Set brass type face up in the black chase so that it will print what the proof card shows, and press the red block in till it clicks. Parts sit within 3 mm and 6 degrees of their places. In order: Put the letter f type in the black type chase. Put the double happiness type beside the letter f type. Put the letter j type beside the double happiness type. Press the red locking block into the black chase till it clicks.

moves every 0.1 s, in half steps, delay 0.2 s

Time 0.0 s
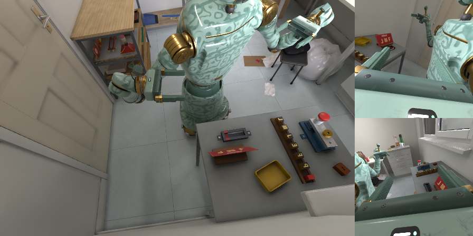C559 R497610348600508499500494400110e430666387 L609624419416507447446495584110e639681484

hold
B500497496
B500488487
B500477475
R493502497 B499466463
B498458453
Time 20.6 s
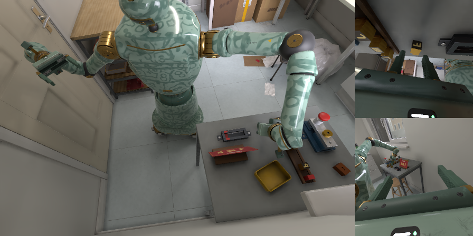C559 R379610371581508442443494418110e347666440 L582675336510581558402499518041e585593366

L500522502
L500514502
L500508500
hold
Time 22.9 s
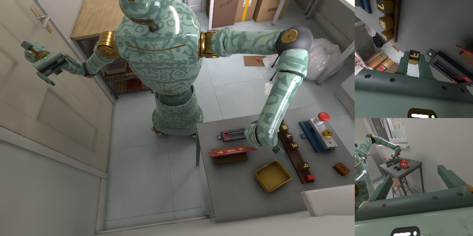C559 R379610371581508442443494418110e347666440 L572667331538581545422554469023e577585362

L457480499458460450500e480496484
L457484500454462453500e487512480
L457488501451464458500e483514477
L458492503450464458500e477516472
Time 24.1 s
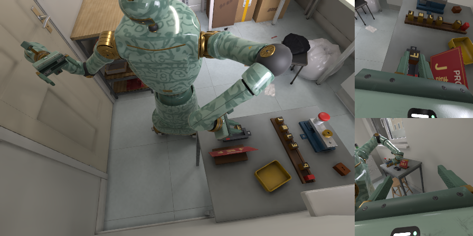C559 R379610371581508442443494418110e347666440 L549664331580559511513501401023e560589347

L498506502
L500506502500500500500
L500504500
hold
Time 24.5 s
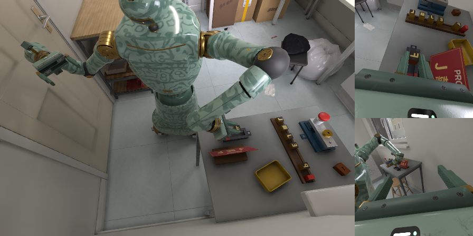C559 R379610371581508442443494418110e347666440 L549665331580559511514500401023e560590346

hold
hold
L509502504
L519504504
L526510504
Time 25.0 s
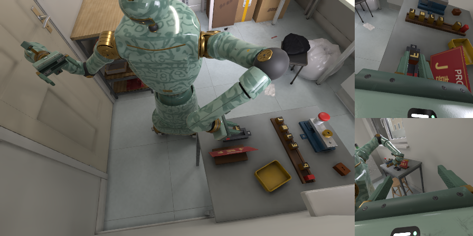C559 R379610371581508442443494418110e347666440 L549666331580559511514500401023e560591346

L528514504
L524518505
L515520503
L507520503
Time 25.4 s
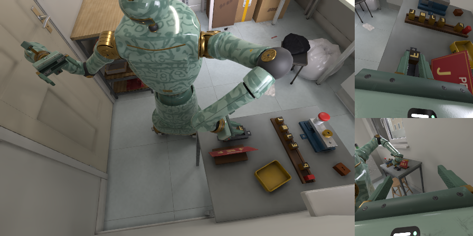C559 R379610371581508442443494418110e347666440 L555669331580559511514500401023e564592348

L504516501
L504510499
L502506498
L502506500
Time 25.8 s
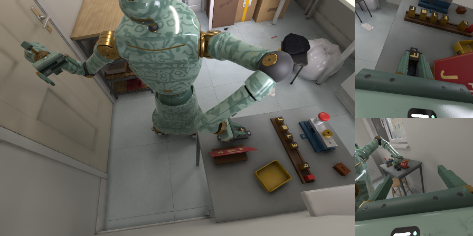C559 R379610371581508442443494418110e347666440 L557673332580559511514500401023e565595347

L502508502
L502508502
L504506501
L502504502
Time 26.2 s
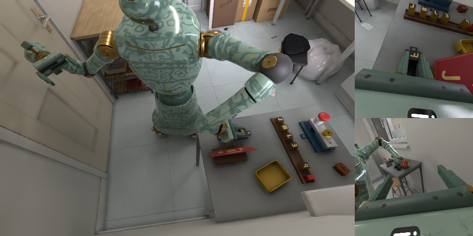C559 R379610371581508442443494418110e347666440 L557675331580559511514500401023e565596347

hold
hold
L500500502500500500519
hold
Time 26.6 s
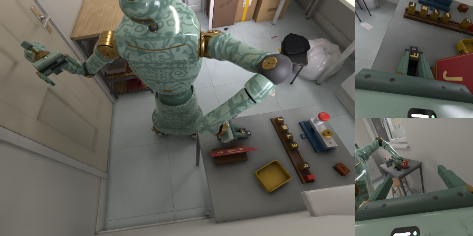C559 R379610371581508442443494418110e347666440 L557676331580559511514500401023e565597347

hold
hold
hold
L500490502
L502480502
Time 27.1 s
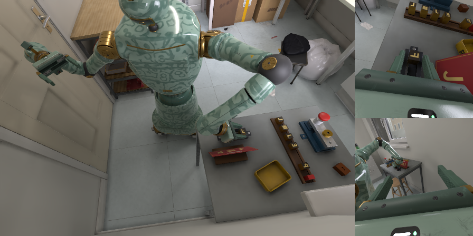C559 R379610371581508442443494418110e347666440 L557676331580559511514500401042e565597347

L506468501500506500500
L512462499499514504500
L533468499499532515500e562470558
L551480499501550524500e601480594
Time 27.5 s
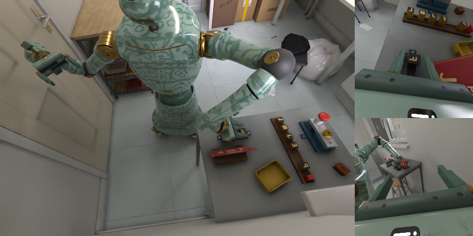C559 R379610370581507442443494418110e347666440 L559670331580560507508500400042e567591350

L554492502505552532500
L548500502507548533500
L544504502507544531500
L533504503506534519500e571576605
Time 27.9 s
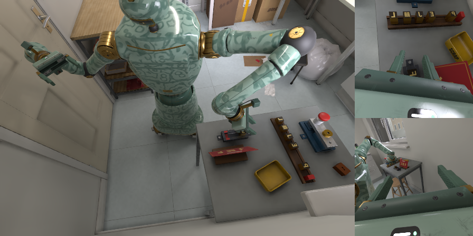C559 R379610371581507442443494418110e347666440 L572667331559578480468500405042e591592375

L523502501504524509500e540564569
L523500501503516503500e524544552
L516500500503516503500e516530542
L514500499503518503500e507502533
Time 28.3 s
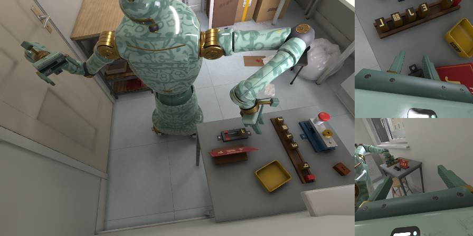C559 R379610371581507442443494418110e347666440 L578668331548583473451500413042e603606394

L517500502503518503500e504476538
L522500505503518505500e499462539
L528500504501522504500
L551500501495540495500
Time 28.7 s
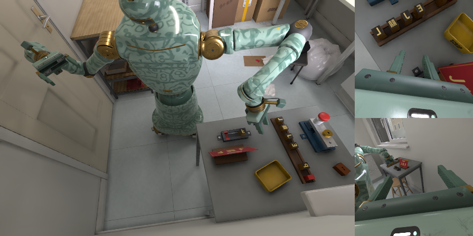C559 R379610371581507442443494418110e347666440 L581668332542585469440500420042e603603402

L572498502485558489500
L580494502474566485500
L574494502468566485500
L558498503475560489500
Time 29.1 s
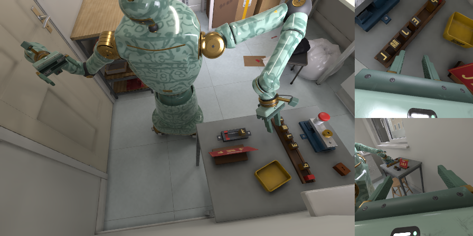C559 R379610371581507442443494418110e347666440 L596668331532578446414500449042e599588420

L540500503485552495500e491500541
L523498503491532498500
L511496502496514499500
hold
